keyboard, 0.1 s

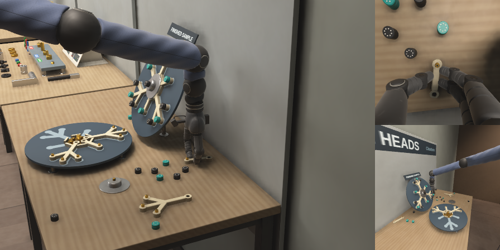R 13 800 1623, 0 100 3, -24 -3 97, 10, tips 0 -20 175, 15 13 177, -15 12 177. Base. Camera 822, -1 39 92, 100 2 0

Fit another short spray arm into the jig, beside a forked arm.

> r6 x10
